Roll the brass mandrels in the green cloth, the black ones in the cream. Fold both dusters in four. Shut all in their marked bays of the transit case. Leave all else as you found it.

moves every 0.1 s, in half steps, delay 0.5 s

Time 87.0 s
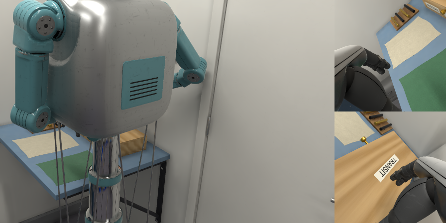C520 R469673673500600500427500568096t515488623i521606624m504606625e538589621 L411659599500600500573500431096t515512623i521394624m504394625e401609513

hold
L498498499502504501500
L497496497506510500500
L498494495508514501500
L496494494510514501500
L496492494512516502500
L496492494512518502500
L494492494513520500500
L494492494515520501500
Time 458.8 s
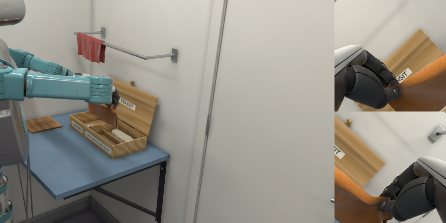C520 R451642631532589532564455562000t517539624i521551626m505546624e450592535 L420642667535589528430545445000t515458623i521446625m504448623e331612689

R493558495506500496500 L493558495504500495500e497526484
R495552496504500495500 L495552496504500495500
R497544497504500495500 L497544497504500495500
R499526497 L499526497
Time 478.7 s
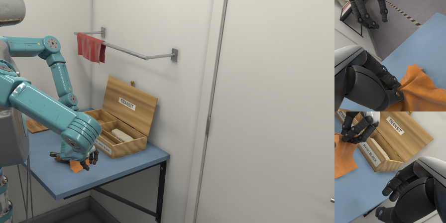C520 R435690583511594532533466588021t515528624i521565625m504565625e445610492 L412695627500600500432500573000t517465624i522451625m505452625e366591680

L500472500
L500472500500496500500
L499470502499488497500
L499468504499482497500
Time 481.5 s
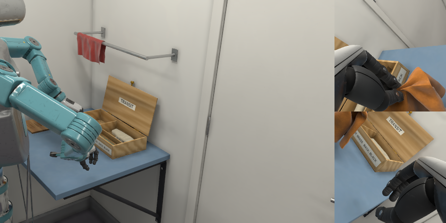C520 R435690583511594532533466588021t515528624i521565625m504565625e445610492 L408672640512599502401512491000t516465624i522451625m505452625e339597692

Lt504462481
hold
hold
Li496527485
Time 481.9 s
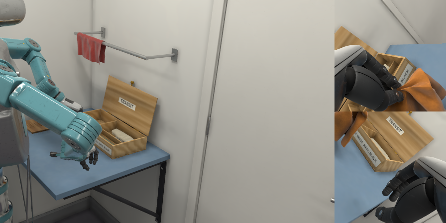C520 R435690583511594532533466588021t515528624i521565625m504565625e445610492 L407672642514599503403514481000t516464624i522451625m504452625e339599692

Lt504462480
hold
hold
hold
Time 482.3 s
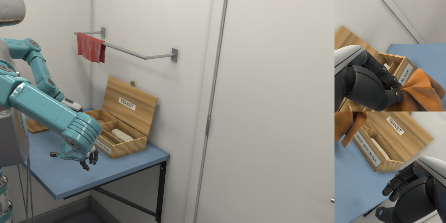C520 R435690583511594532533466588021t515528624i521565625m504565625e445610492 L408672642514599503403514480000t516464624i522450625m504453625e339599692

hold
hold
hold
hold
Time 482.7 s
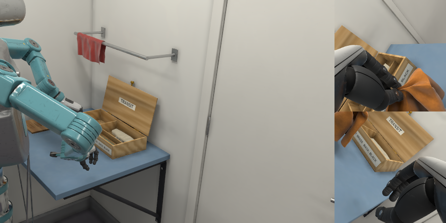C520 R435690583511594532533466588021t515528624i521565625m504565625e445610492 L408672642514599503403514480000t516464624i521450626m504454624e339599692

hold
hold
hold
hold
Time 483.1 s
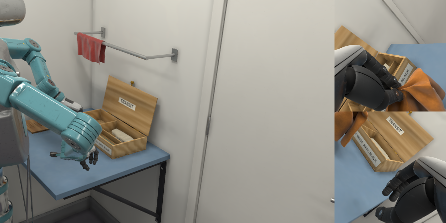C520 R435690583511594532533466588021t515528624i521565625m504565625e445610492 L408672642514599503403514480000t516464624i521450626m504453624e339599692

hold
hold
hold
L494492517501496498500
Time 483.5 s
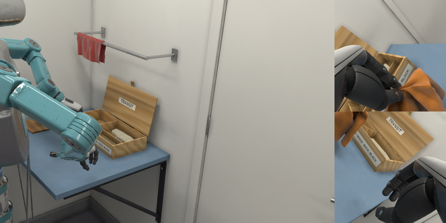C520 R435690583511594532533466588021t515528624i521565625m504565625e445610492 L408672642514599503403514480000t516464624i521450626m504454624e339599692

L491484533501492498500
L489480543501490496500
L490478547501490496500
L490476552501490496500e454476511
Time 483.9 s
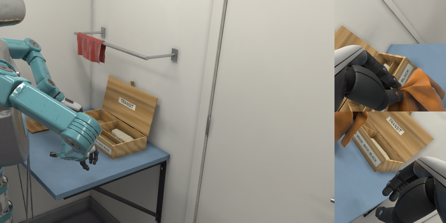C520 R435690583511594532533466588021t515528624i521565625m504565625e445610492 L408672642514599503403514480000t516464624i521450626m504453624e339599692

L489476555502488494500e452476509
L490476560502486494500
L490478564502486494500
L493482568502486494500
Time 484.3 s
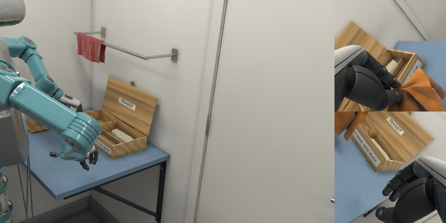C520 R435690583511594532533466588021t515528624i521565625m504565625e445610492 L406669649516599505405516475000t516464624i521450626m504453624e333597693

L494484570502486494500
L494486572502488494500
L494490576504488495500
L496494579504490495500
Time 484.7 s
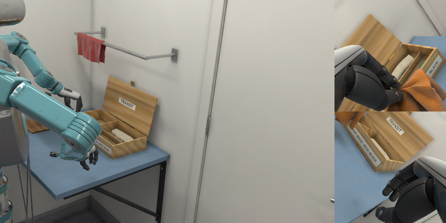C520 R435690583511594532533466588021t515528624i521565625m504565625e445610492 L403663662519598507408520467000t516464624i521450626m504453624e323593695

L497494582501492496500
L496494583501492496500
L498494584504492495500
L503496582504492495500e494492500
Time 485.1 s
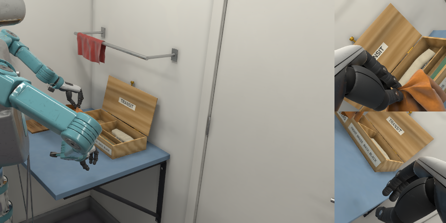C520 R435690583511594532533466588021t515528624i521565625m504565625e445610492 L402660677522597511413524458000t516464624i521450626m504454624e312591695

L508498579502492494500
L514498575501492496500
L518498568503492497500
L526498560503494497500
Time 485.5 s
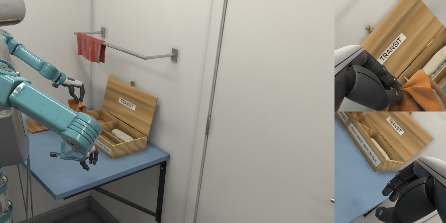C520 R435690583511594532533466588021t515528624i521565625m504565625e445610492 L401659695524596514416528453000t516464624i521450626m504454624e305589694

L529504555503496497500
L533508552501496498500
L533510550501496498500
L533512545
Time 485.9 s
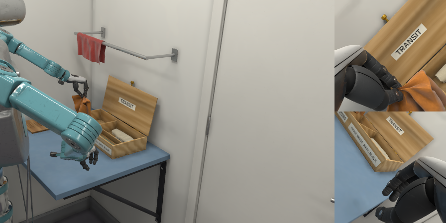C520 R435690583511594532533466588021t515528624i521565625m504565625e445610492 L404658712526595517420531449000t516464624i521450626m504454624e305589694

L532516541503496499500
L529514538
L527512533e543502498
L517506519e526498499
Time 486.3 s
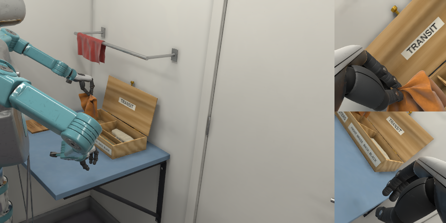C520 R435690583511594532533466588021t515528624i521565625m504565625e445610492 L410659725527594519422533447000t516464624i521450626m504454624e312589695

hold
hold
hold
hold
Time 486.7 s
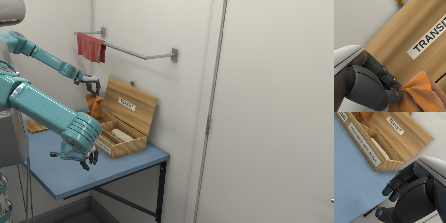C520 R435690583511594532533466588021t515528624i521565625m504565625e445610492 L417663733527594520423534445000t516464624i521450626m504454624e322591695

hold
hold
hold
hold
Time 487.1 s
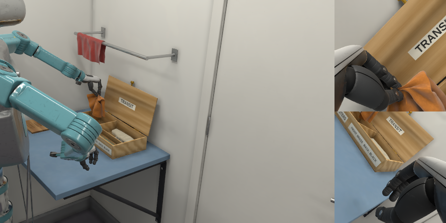C520 R435690583511594532533466588021t515528624i521565625m504565625e445610492 L418663735528594520424534446000t516464624i521450626m504454624e325591695

hold
hold
hold
hold
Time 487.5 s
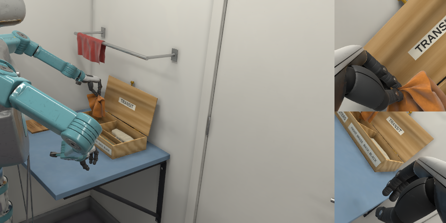C520 R435690583511594532533466588021t515528624i521565625m504565625e445610492 L418663735528594520424534446000t516464624i521450626m504454624e325591695

hold
hold
hold
hold
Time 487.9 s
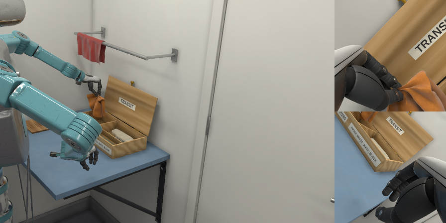C520 R435690583511594532533466588021t515528624i521565625m504565625e445610492 L418663735528594520424534446000t516464624i521450626m504454624e325591695

hold
hold
hold
hold
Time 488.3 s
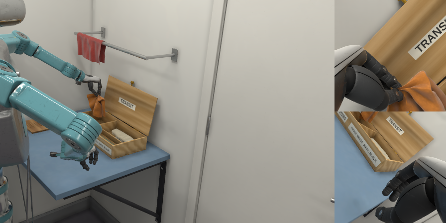C520 R435690583511594532533466588021t515528624i521565625m504565625e445610492 L418663735528594520424534446000t516464624i521450626m504454624e325591695

hold
hold
hold
hold
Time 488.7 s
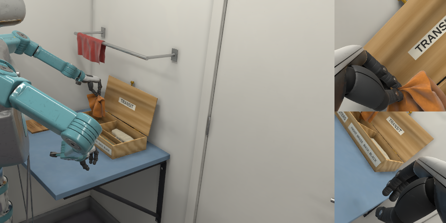C520 R435690583511594532533466588021t515528624i521565625m504565625e445610492 L418663735528594520424534446000t516464624i521450626m504454624e325591695

hold
L493496485497500501500
L485492469497500503500
L482488460497500503500
L480488455497500503500
L479488450496500505500
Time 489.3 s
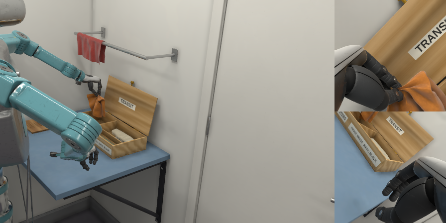C520 R435690583511594532533466588021t515528624i521565625m504565625e445610492 L418663735528594520424534446000t516464624i521450626m504454624e325591695

L479488446496500505500
L478492441495500507500
L479494440495500507500
L478496437495500507500
